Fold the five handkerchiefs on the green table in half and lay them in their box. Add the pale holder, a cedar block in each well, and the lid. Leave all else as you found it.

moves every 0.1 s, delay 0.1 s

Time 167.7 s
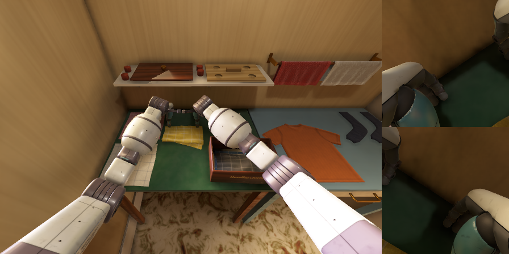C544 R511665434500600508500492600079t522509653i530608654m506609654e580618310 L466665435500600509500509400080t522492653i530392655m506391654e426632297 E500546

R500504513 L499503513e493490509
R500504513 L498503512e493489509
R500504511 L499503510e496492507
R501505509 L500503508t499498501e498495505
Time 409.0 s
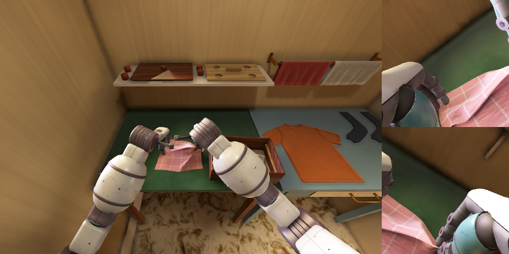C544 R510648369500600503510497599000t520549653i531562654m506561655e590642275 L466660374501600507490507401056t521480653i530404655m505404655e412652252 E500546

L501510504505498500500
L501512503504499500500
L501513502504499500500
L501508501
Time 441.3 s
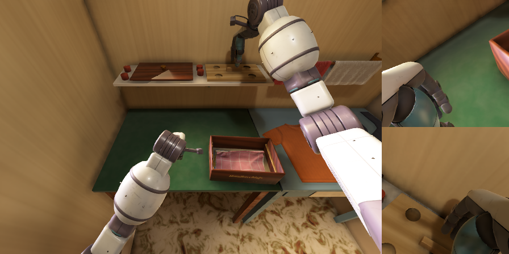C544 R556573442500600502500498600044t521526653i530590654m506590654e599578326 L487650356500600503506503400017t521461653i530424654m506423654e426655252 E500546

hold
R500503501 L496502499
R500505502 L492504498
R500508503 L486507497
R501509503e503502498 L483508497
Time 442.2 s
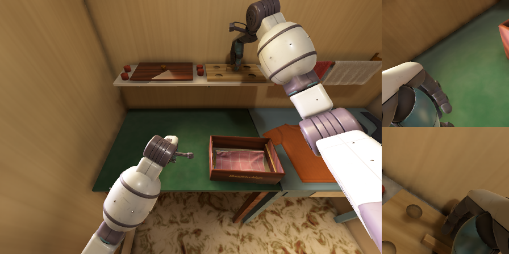C544 R556578443500600502500498600044t521526653i530590654m506590654e599580325 L478655354500600503505503400017t521461653i530424654m506423654e418655245 E500546

R500509500 L485508497
R500506500 L489506498
L493503499
R500501500
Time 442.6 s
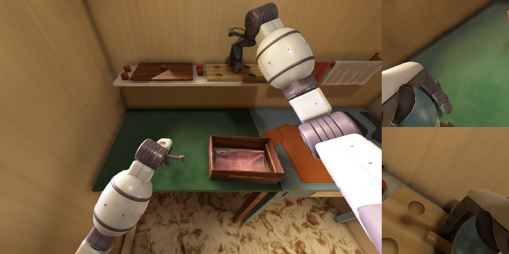C544 R557582443500600503500497600044t521526653i530590654m506590654e600582324 L472658353500600502505502400017t521461653i530424654m506423654e413655241 E500546

hold
hold
Rt500502500i500499500m500498500
R500501500t500505500i500496500m500495500
hold
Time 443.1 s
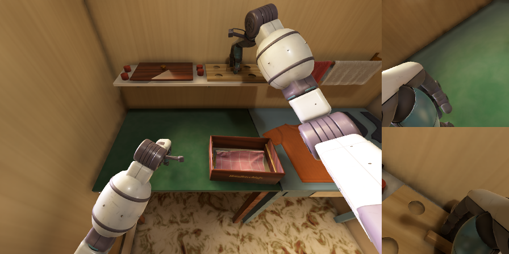C544 R556582443500600503500497600043t521526653i530590654m506590654e600582324 L471658353500600502505502400017t521461653i530424654m506423654e413655241 E500546

Rt500504500i500496500m500495500
Rt500503500i500496500m500495500
Rt500503500i500496500m500495500
Rt500503500i500496500m500495500
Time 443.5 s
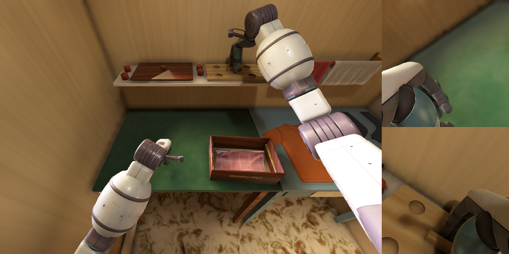C544 R556582443500600503500497600032t522531653i530584654m506583654e600583324 L471658353500600502505502400017t521461653i530424654m506423654e413655241 E500546

Rt500503500i500496500m500495500
Rt500504500i500496500m500495500
Ri500496500m500495500
Rt500504500i500496500m500498500
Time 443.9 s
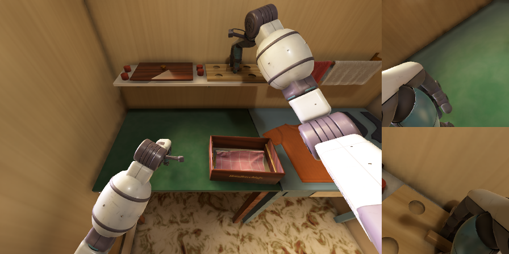C544 R556582443500600503500497600023t522535653i530580654m506577655e600583324 L471658353500600502505502400017t521461653i530424654m506423654e413655241 E500546

Rt500504500i500496500m500501500
Rt500504500i500496500m500501500
Rt499504500i500496500
Rt499504500i500501500
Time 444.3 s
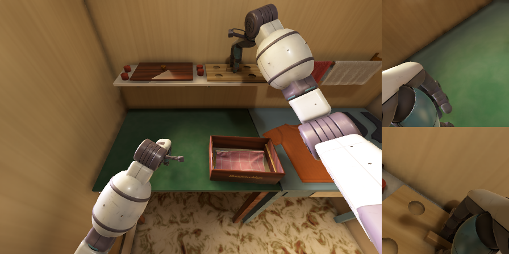C544 R556582443500600503500497600016t522539653i529575655m506577655e600583324 L471658353500600502505502400017t521461653i530424654m506423654e413655241 E500546

Rt500504500
Rt500504500
Rt500504500
Rt500504499i500496499m500498499
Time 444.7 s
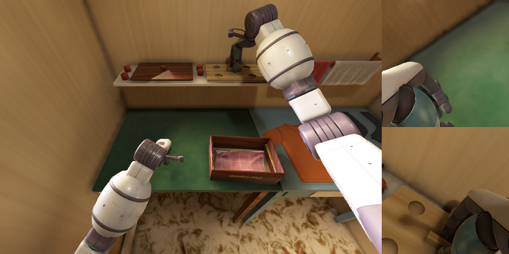C544 R556582443500600503500497600013t521543653i530577655m506577655e600583324 L471658353500600502505502400017t521461653i530424654m506423654e413655241 E500546

Rt501513495i500490497m500495498
Rt503521492i500484495m500492497
Rt503523491i500484495m500492497
hold
Rm501492497
R500500500i499485494
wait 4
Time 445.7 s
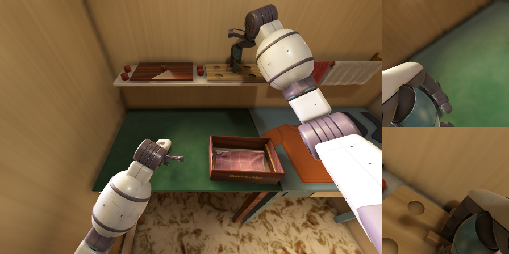C544 R556582443500600503500497600008t522546652i530574654m506575654e600583324 L471658353500600502505502400017t521461653i530424654m506423654e413655241 E500546

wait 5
R500498500
R500497500
R500495500
R500493500
R500491499
R500491499
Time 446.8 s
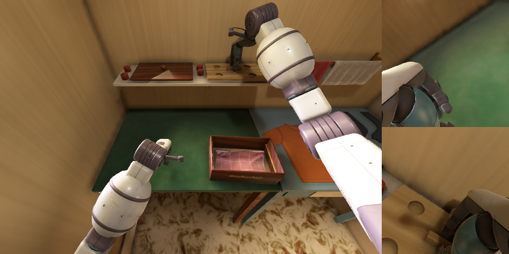C544 R557581443500600503500497600008t522546652i530574654m506575654e599582324 L471658353500600502505502400017t521461653i530424654m506423654e413655241 E500546

R500491498
R500492498
R500494498
R500496499
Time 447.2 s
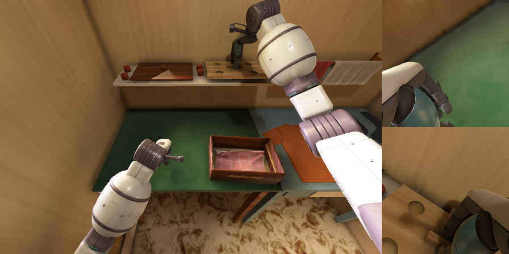C544 R557578443500600503500497600008t522546652i530574654m506575654e599580325 L471658353500600502505502400017t521461653i530424654m506423654e413655241 E500546

hold
R500498500
hold
hold
hold
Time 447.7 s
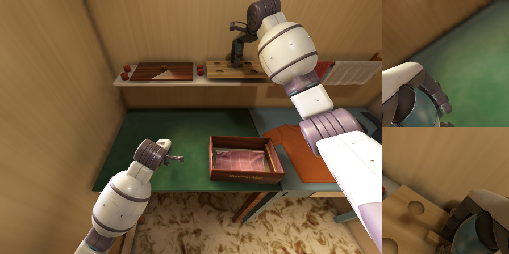C544 R557577443500600503500497600008t522546652i530574654m506575654e599580325 L471658353500600502505502400017t521461653i530424654m506423654e413655241 E500546

hold
R500499499
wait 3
R500498493
R500496486
R501495477
R501494472
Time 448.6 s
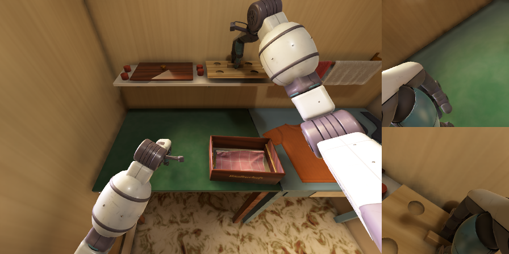C544 R556576440500600503500497600008t522546652i530574654m506575654e601581324 L471658353500600502505502400017t521461653i530424654m506423654e413655240 E500546

R502495467
R501495465499501500500
R502496463e518508486
R501497463e518508485
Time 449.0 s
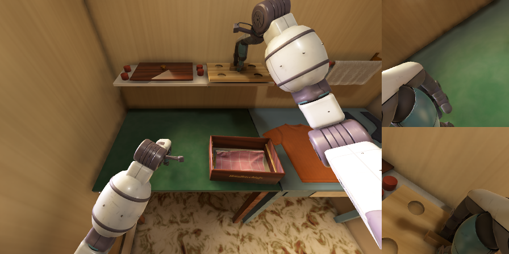C544 R557575428500600503501497600008t522546652i530574654m506575654e607586319 L471658353500600502505502400017t521461653i530424654m506423654e413655241 E500546

R502499463e518509484
R502500462
R502501462499501500500
R502501462
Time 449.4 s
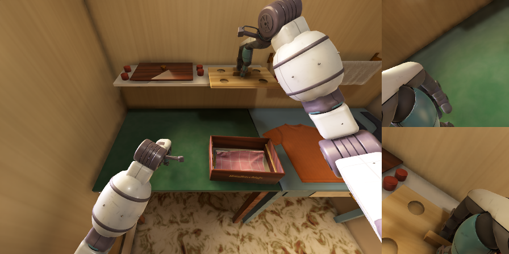C544 R558575413500600503501497600008t522546652i530574654m506575654e614590313 L471658353500600502505502400017t521461653i530424654m506423654e413655241 E500546

R502502462
R502502463
R502503465499501500500e518503483
R502504466e526494482
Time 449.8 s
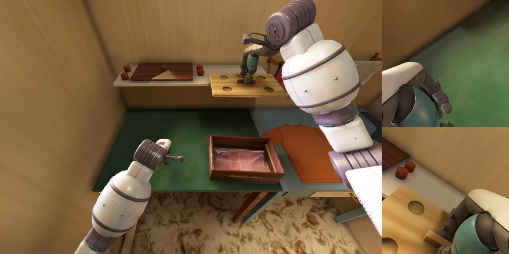C544 R559576398500600504502496600008t522546652i530574654m506575654e620594306 L471658353500600502505502400017t521461653i530424654m506423654e413655241 E500546

R503509468499501500500e526495480
R503513469e520503479
R502519470499501501500e515510477
R502524471
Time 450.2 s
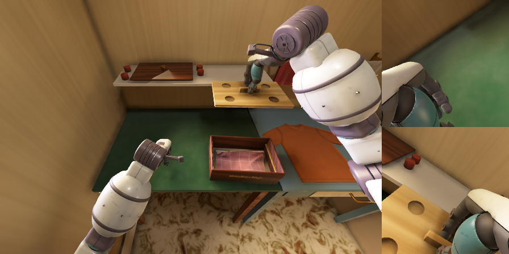C544 R560579385500600504503496600008t522546652i530574654m506575654e629594297 L471658353500600502505502400017t521461653i530424654m506423654e413655241 E500546

R503529473499501500500
R503529475
R502530476
R501529477
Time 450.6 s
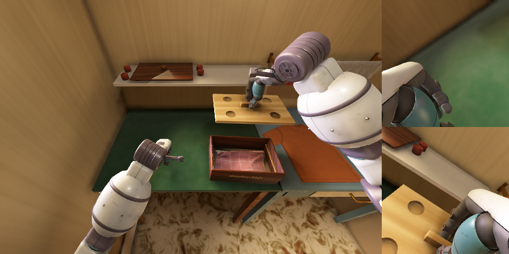C544 R561590374500600503505497600008t522546652i530574654m506575654e635600286 L471658353500600502505502400017t521461653i530424654m506423654e413655241 E500546

R501529478499501500500
R501529480
R502531481
R501531481
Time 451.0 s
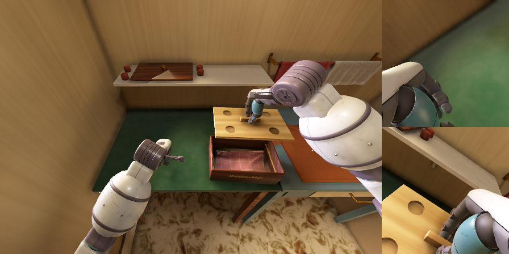C544 R561602365500600502506498600008t522546652i530574654m506575654e640605275 L471658353500600502505502400017t521461653i530424654m506423654e413655241 E500546

R502532482500501500500
R501533484
R501534487
R501533489
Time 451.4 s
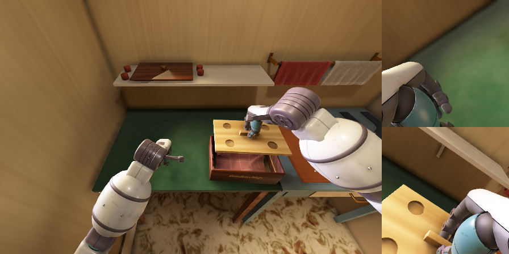C544 R562616358500600503506497600008t522546652i530574654m506575654e643608264 L471658353500600502505502400017t521461653i530424654m506423654e413655241 E500546

R501532491
R500530493e498513480
R500524495
R500518497
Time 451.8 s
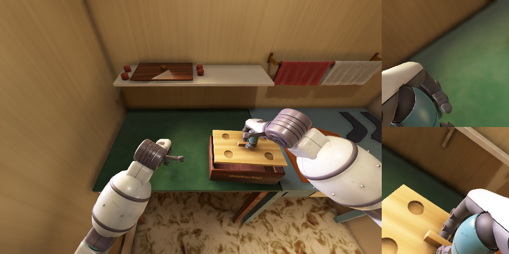C544 R562629354500600502506498600008t522546652i530574654m506575654e644612255 L471658353500600502505502400017t521461653i530424654m506423654e413655241 E500546

R500509499
hold
hold
hold
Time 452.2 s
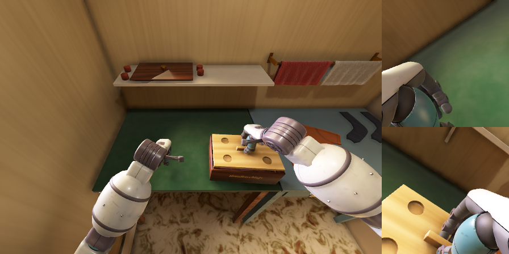C544 R562634353500600502506498600008t522546652i530574654m506575654e644614252 L471658353500600502505502400017t521461653i530424654m506423654e413655241 E500546

R501500500
R501502500
R501504500
R501505500
R501505501
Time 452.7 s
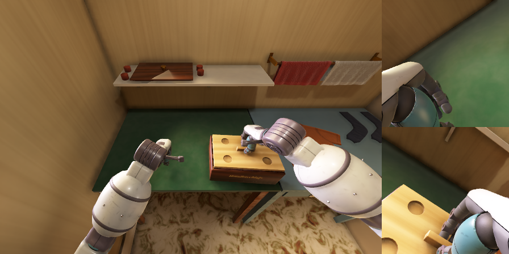C544 R562635353500600502506498600008t522546652i530574654m506575654e644614252 L471658353500600502505502400017t521461653i530424654m506423654e413655241 E500546

R500506500
R500506500
R500506499
R500506500
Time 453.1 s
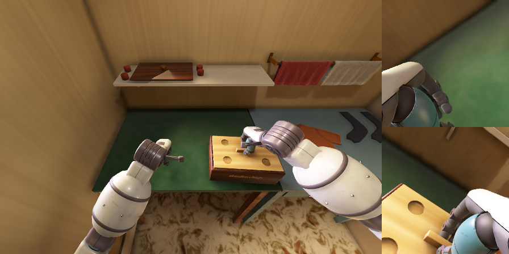C544 R563638354500600502506498600008t522546652i530574654m506575654e643615250 L471658353500600502505502400017t521461653i530424654m506423654e413655241 E500546

R499506500
R499504500
R500503500
hold
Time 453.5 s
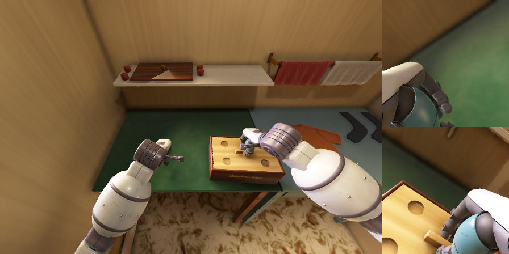C544 R562640354500600502506498600008t522546652i530574654m506575654e643615249 L471658353500600502505502400017t521461653i530424654m506423654e413655241 E500546

hold
hold
R500500500
R500502500
R500504499
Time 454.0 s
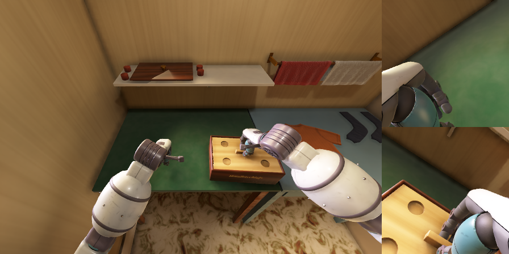C544 R563641354500600502506498600008t522546652i530574654m506575654e643616249 L471658353500600502505502400017t521461653i530424654m506423654e413655241 E500546

R500505499
R500506500
R500507500
R500506500
